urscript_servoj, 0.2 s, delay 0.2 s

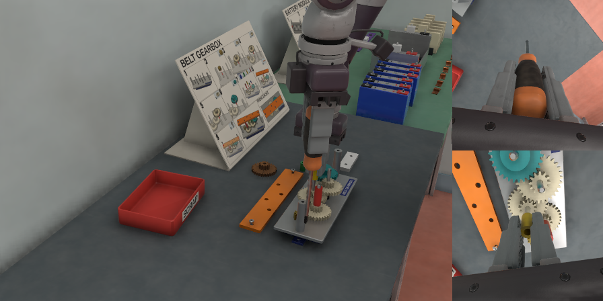R joints -38 43 25 86 0 25 -51, 393 73 971, 1 1 -100, -100 0 -1, 14. L joints 32 -6 34 105 0 48 -1, 323 356 1181, 0 -1 -100, -53 85 0, 30. Torso joints 858. Base. Camera 127 1055 1541, 38 -79 -47, -90 -45 2
servoj([-0.6669, 0.7573, 0.4358, 1.4928, -0.0023, 0.4439, -0.8985]) # right
rq_move(217) # right
servoj([0.5669, -0.1129, 0.6000, 1.8265, 0.0033, 0.8316, -0.0117]) # left
rq_move(174) # left
set_torso([0.858])
set_base([0.000, 0.000, 0.0000])

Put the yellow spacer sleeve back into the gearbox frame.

servoj([-0.6672, 0.7792, 0.4422, 1.4811, -0.0003, 0.4284, -0.8999]) # right
rq_move(255) # right
servoj([0.5673, -0.1139, 0.5997, 1.8271, 0.0035, 0.8323, -0.0123]) # left
rq_move(199) # left
set_base([0.000, 0.000, -0.0002])
